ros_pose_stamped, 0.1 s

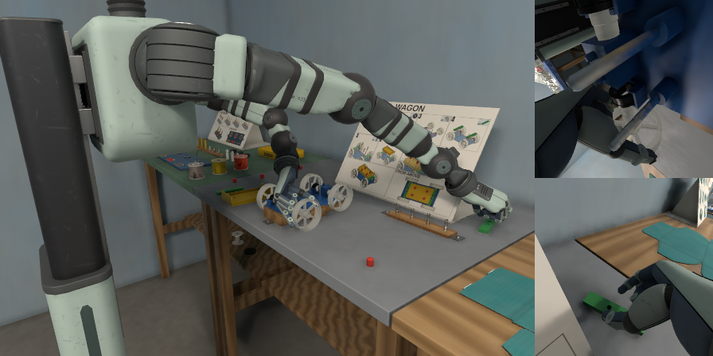R 734 -348 30, 56 16 -82, 27 -96 0, 18, tips 13 18 104, 13 61 105, 6 36 62, -9 34 56. L 376 -95 46, 23 -81 -54, 91 -1 40, 50, tips 12 3 105, 13 -80 106, 5 -38 53, -8 -37 46. Base. Camera -120 -728 374, 51 81 -28, 84 -54 -4
right_pose: {position: {x: 0.7341, y: -0.3479, z: 0.0296}, orientation: {x: -0.944, y: -0.129, z: -0.300, w: 0.043}}
right_gripper: {position: 0.0178}
right_thumb: {thumb_x: 0.0129, thumb_y: 0.0181, thumb_z: 0.1042}
right_index: {index_x: 0.0130, index_y: 0.0605, index_z: 0.1048}
right_middle: {middle_x: 0.0056, middle_y: 0.0364, middle_z: 0.0624}
right_ring: {ring_x: -0.0086, ring_y: 0.0339, ring_z: 0.0559}
left_pose: {position: {x: 0.3756, y: -0.0947, z: 0.0455}, orientation: {x: 0.686, y: 0.547, z: -0.185, w: 0.443}}
left_gripper: {position: 0.0497}
left_thumb: {thumb_x: 0.0122, thumb_y: 0.0032, thumb_z: 0.1047}
left_index: {index_x: 0.0129, index_y: -0.0802, index_z: 0.1064}
left_middle: {middle_x: 0.0051, middle_y: -0.0381, middle_z: 0.0530}
left_ring: {ring_x: -0.0083, ring_y: -0.0366, ring_z: 0.0465}
base: {forward: 0.0000, left: 0.0000, turn_left: 0.000}

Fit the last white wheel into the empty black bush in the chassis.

right_pose: {position: {x: 0.7340, y: -0.3479, z: 0.0297}, orientation: {x: -0.944, y: -0.129, z: -0.300, w: 0.043}}
right_gripper: {position: 0.0177}
right_thumb: {thumb_x: 0.0130, thumb_y: 0.0178, thumb_z: 0.1042}
right_index: {index_x: 0.0130, index_y: 0.0600, index_z: 0.1048}
right_middle: {middle_x: 0.0056, middle_y: 0.0364, middle_z: 0.0620}
right_ring: {ring_x: -0.0086, ring_y: 0.0340, ring_z: 0.0556}
left_pose: {position: {x: 0.3757, y: -0.0896, z: 0.0459}, orientation: {x: 0.686, y: 0.548, z: -0.185, w: 0.443}}
left_gripper: {position: 0.0343}
left_thumb: {thumb_x: 0.0127, thumb_y: -0.0198, thumb_z: 0.1058}
left_index: {index_x: 0.0132, index_y: -0.0639, index_z: 0.1085}
base: {forward: 0.0000, left: 0.0001, turn_left: 0.000}
